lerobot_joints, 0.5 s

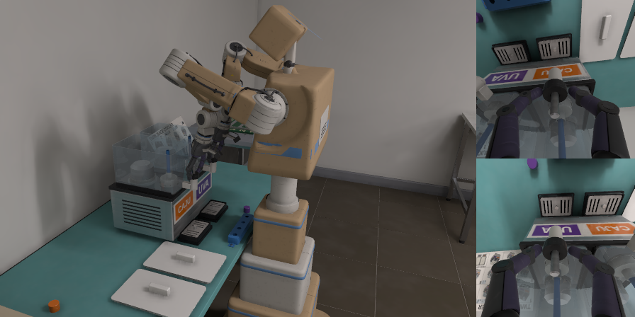R joints 112 -4 -118 119 -64 -8 125, 330 -89 269, 28 -3 -96, 8 100 -1, 42, tips 0 -30 146, 0 29 147. L joints 114 -1 -122 123 -57 -10 113, 331 96 269, 27 -3 -96, 9 100 -1, 41, tips 0 29 146, 0 -29 147. Torso joints 591. Base. Camera -260 1303 868, 30 -88 -37, -94 -34 3
{"right_j1.pos": 112.1, "right_j2.pos": -4.2, "right_j3.pos": -118.2, "right_j4.pos": 119.4, "right_j5.pos": -63.8, "right_j6.pos": -8.0, "right_j7.pos": 124.7, "right_grip.pos": 34, "right_thumb_x.pos": 0.0, "right_thumb_y.pos": -30.2, "right_thumb_z.pos": 146.0, "right_index_x.pos": 0.0, "right_index_y.pos": 28.7, "right_index_z.pos": 146.6, "left_j1.pos": 114.3, "left_j2.pos": -0.5, "left_j3.pos": -121.6, "left_j4.pos": 122.5, "left_j5.pos": -56.9, "left_j6.pos": -10.2, "left_j7.pos": 113.1, "left_grip.pos": 33, "left_thumb_x.pos": 0.0, "left_thumb_y.pos": 29.1, "left_thumb_z.pos": 145.7, "left_index_x.pos": 0.0, "left_index_y.pos": -28.9, "left_index_z.pos": 146.5, "t1.pos": 590.5, "forward.pos": 0.0, "left.pos": 0.0, "turn_left.pos": 0.0}

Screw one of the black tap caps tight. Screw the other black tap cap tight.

{"right_j1.pos": 112.4, "right_j2.pos": 10.2, "right_j3.pos": -122.4, "right_j4.pos": 124.7, "right_j5.pos": -48.5, "right_j6.pos": -12.1, "right_j7.pos": 65.9, "right_grip.pos": 34, "right_thumb_x.pos": 0.0, "right_thumb_y.pos": -29.3, "right_thumb_z.pos": 145.9, "right_index_x.pos": 0.0, "right_index_y.pos": 29.0, "right_index_z.pos": 146.6, "left_j1.pos": 111.7, "left_j2.pos": -10.3, "left_j3.pos": -118.1, "left_j4.pos": 109.1, "left_j5.pos": -68.5, "left_j6.pos": 4.0, "left_j7.pos": 158.2, "left_grip.pos": 34, "left_thumb_x.pos": 0.0, "left_thumb_y.pos": 29.4, "left_thumb_z.pos": 145.7, "left_index_x.pos": 0.0, "left_index_y.pos": -29.4, "left_index_z.pos": 146.5, "t1.pos": 591.0, "forward.pos": 0.0, "left.pos": 0.0, "turn_left.pos": 0.0}
